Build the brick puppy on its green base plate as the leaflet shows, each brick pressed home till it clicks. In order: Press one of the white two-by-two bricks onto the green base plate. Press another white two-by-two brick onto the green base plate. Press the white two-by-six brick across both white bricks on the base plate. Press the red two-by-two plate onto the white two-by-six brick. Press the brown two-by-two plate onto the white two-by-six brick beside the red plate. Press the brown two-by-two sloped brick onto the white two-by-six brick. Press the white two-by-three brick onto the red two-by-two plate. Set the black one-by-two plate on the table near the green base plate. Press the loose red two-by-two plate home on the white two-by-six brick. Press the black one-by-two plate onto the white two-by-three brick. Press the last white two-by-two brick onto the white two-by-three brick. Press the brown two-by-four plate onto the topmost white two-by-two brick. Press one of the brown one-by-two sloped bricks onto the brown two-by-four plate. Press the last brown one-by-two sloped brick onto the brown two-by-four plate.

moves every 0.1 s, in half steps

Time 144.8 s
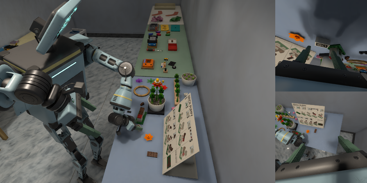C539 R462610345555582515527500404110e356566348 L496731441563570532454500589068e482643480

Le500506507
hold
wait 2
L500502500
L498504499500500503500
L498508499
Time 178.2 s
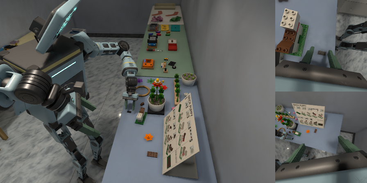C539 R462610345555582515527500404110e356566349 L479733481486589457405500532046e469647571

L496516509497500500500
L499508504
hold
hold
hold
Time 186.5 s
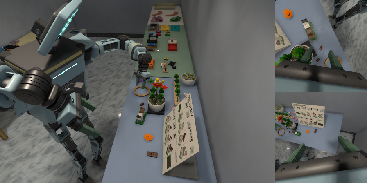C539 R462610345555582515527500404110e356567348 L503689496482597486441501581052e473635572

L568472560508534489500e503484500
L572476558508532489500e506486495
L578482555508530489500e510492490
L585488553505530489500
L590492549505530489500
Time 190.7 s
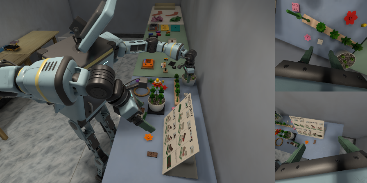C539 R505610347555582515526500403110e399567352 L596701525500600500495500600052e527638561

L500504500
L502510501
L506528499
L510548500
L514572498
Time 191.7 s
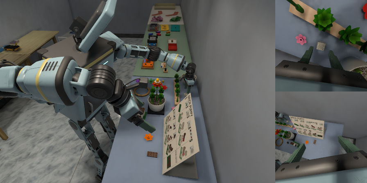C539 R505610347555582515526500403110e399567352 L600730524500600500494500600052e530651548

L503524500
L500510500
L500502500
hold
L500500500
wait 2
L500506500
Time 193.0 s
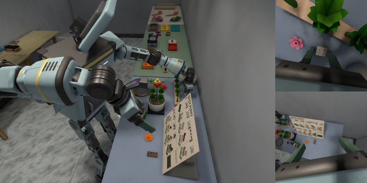C539 R505610347555582515526500403110e399567352 L600739524500600500495500600047e531656542

L500504500
hold
hold
L500500500500500500460
L500500500500500500460
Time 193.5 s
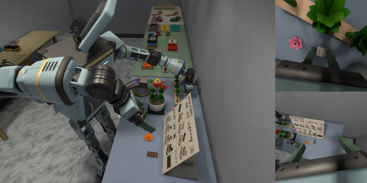C539 R505610347555582515526500403110e399567352 L600740524500600500495500600032e531656542

L500500500500500500461
hold
hold
L500496500
L497488500
L494476501
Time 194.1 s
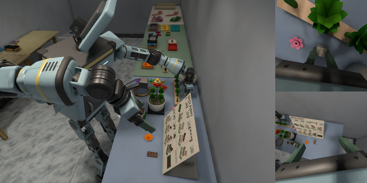C539 R505610347555582515526500403110e399567352 L600738524500600500495500600030e531655543

L490458500
L481438499
L471422499
L461414500
L454412499499500502500
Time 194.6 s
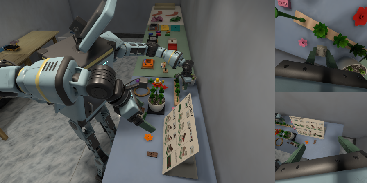C539 R505610347555582515526500403110e399567352 L592719524501600501495499600030e527646559

L449414496
L440430492
L429450489499500502500
L419474490
L414496493
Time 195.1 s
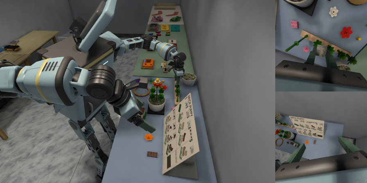C539 R505610347555582515526500403110e399567352 L573704523501600500495500600030e518637574

L420510495
L435516498
L456514501
L476510500
L490504500
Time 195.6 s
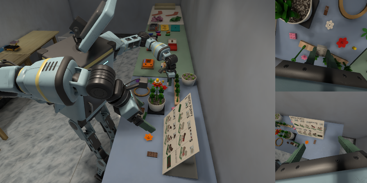C539 R505610347555582515526500403110e399567352 L560707523500600500495500600030e512634581

hold
hold
hold
B498497502
B496493506
B493488510
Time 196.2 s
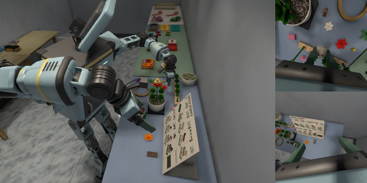C539 R505610348555582515527500404110e398567351 L558708524500600500494500600030e510634581

B490483514
B487479518
B485475521
B483471524
B482468527
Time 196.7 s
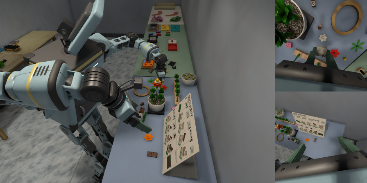C539 R501610347554582520534500406110e394567342 L539708526500600500486500599030e489634580

B481466529
B480465530
B479464530
B479463531
B479463531
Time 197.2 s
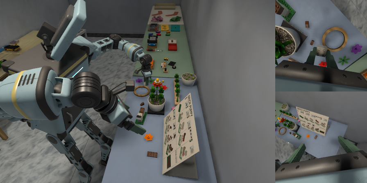C539 R495610345551582526545500411110e390567328 L512707528500600500475500597030e456634576

B479464530
B480466529
B482468527
B484471524
B485475521
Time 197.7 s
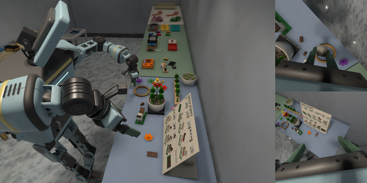C539 R489610342548582531554500416110e387567315 L488707526500600500465500594030e426634568

B487479519
B490483515
B493487511
B495492506
hold
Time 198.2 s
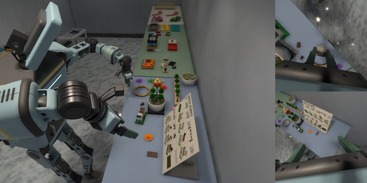C539 R487610341547582533558500418110e386567308 L478707525500600500461500592030e412634563

hold
hold
hold
hold
hold
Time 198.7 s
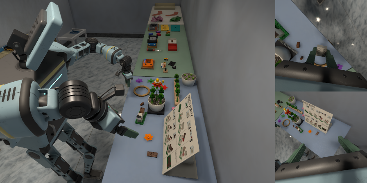C539 R487610341547582533558500418110e386567308 L478707525500600500461500592030e413634563

hold
hold
L502500497500498500500
L502498490500496500500
L508494474500492500500
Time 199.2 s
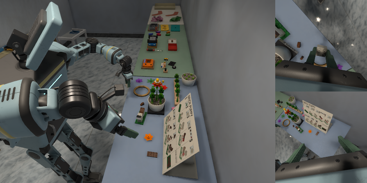C539 R487610341547582533558500418110e386567308 L479707523500600500459500591030e413634563

L517492455500486500500
L524492434500478500500
L529490418500472500500
L531490407500468500500
L531494404500466500500
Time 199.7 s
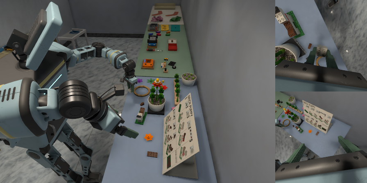C539 R487610341547582533558500418110e386567308 L485705502500600500438500578030e426640555

L534500404500466500500
L535504402498466499500
L534512404500466497500
L531518407501466498500e557522433
L530526409500466500500
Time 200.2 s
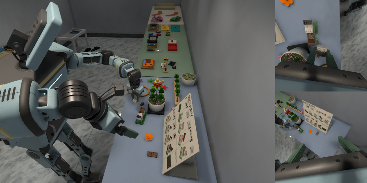C539 R487610341547582533558500418110e386567308 L494707476500600500416500554030e443648538

L529532413498468499500
L526540425500472500500
L521540439501476498500
L514534459500484497500
L508526479498490499500
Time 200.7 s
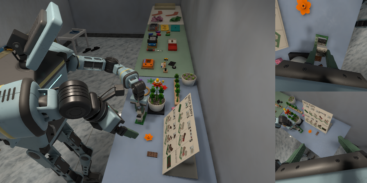C539 R488610341547582533558500418110e386567308 L499717459500600500406500534030e451655521

L503514492
L500506497
hold
L500502500
hold
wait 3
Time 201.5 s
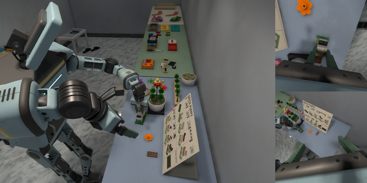C539 R487610341547582533558500418110e386567308 L499719458500600500406500533030e451656520

L499500504
L501504506
L500508503
L499510502
L500510500
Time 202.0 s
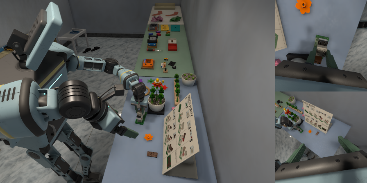C539 R487610341547582533558500418110e386567308 L499720459500600500406500533030e451657520

L500510500
L500512500
L500516500
L500522500
L500526500
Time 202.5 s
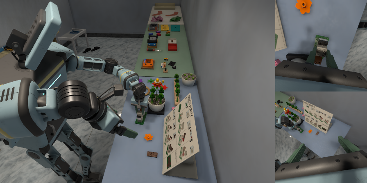C539 R487610341547582533558500418110e386567308 L499721459500600499406500533030e451657519

L499530502
L499536502
L499540502
L499546502
R507502500 L502502501
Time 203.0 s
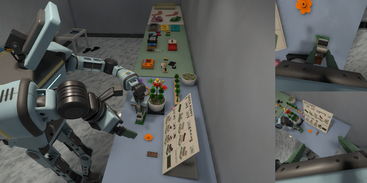C539 R487611341547582533558500418110e386567308 L499721459500600499406500533031e451657519

hold
hold
hold
hold
hold
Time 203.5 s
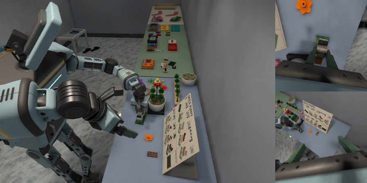C539 R487610341547582533558500418110e386567308 L500721459500600500406500533030e451657520

L500502500
L498496499
L496492499
L496494499500496500500
L494502501
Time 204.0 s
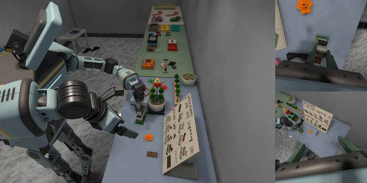C539 R487610341547582533558500418110e386567308 L499720459500600500405500531030e451657520

L497508500
L500510500
L500512500
L500512500
L500512500
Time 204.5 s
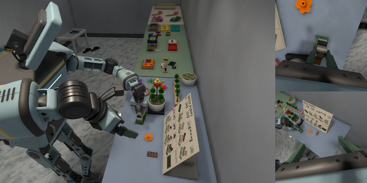C539 R487611341547582533558500418110e386567308 L499721459501600500405501531030e451657520

L497518500
L497522500
L497528500500500503500
L497532500
L496536502
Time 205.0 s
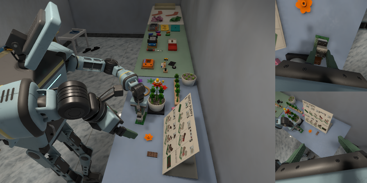C539 R487611341547582533558500418110e386567308 L499721459501600500405501531030e451657519

L496542502
R506502502 L504502501500500500500
hold
hold
hold
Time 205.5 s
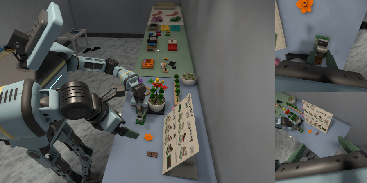C539 R488611341547582533558500418110e386568308 L500722459501600500405501531030e451658520

hold
hold
hold
L500506500
L498508499
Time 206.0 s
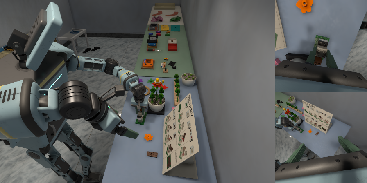C539 R487611341547582533558500418110e386567308 L500722459501600500405501531030e451657519

L497510500
L499514502
R503502500 L499518502
L499518502
L499516502
hold
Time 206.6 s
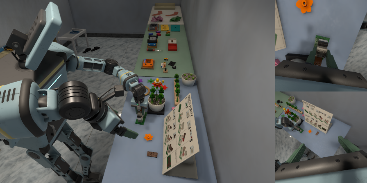C539 R487611341547582533558500418110e386567308 L500722459501600500405501531030e451658519

hold
L499508502
L499502502
hold
L499500502500500500521
hold
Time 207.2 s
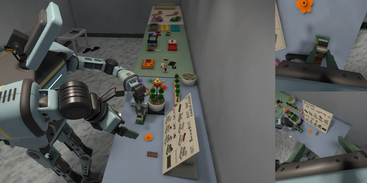C539 R488611341547582533558500418110e386567308 L500722459501600500405501531037e451658520

hold
hold
hold
L498500499
L498494499
L501484498
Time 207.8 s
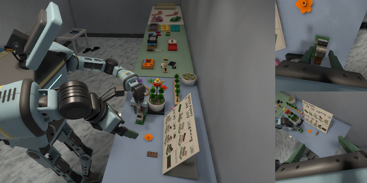C539 R488611341547582533558500418110e386567308 L499722459501600500405501531051e451658520

L502474497500498500500
L502470490497494500500
L503470482494488501500
L504478471493480503500
L505486462492474501495
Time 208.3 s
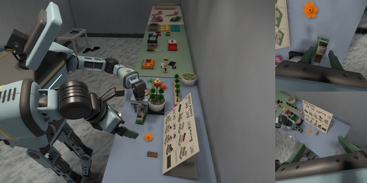C539 R488611341547582533558500418110e386567308 L500715456501600497403502524051e452655518

L508496457487470501500
L509502453487468501500
L511506449487466501500
L514508446487466498500
L515512447488468496500
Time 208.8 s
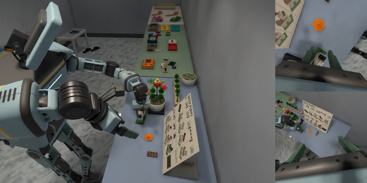C539 R488611341547582533558500418110e386567308 L503714441503599485400501491046e454659511

L516514445488468496500
L519516445488468496500
L519518445486468495500
L520518443487468494500
L520516443487466494500
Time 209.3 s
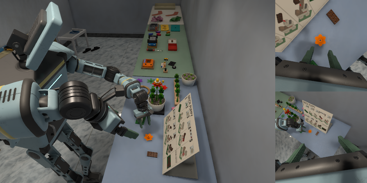C539 R488611341547582533558500418110e386567308 L508719426512596476408502461046e454664501

L519516445487466494500
L521516446489468492500
L521516446490468490500
L520516448490468490500
L515516452490468490500
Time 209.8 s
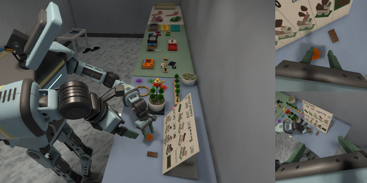C539 R488611341547582533558500418110e386567308 L512722412525593472423501436046e453668490

L512516455491466489500
L511516456492466490500
L510514458494468488500
L508514461494468488500
L508516461494468488500
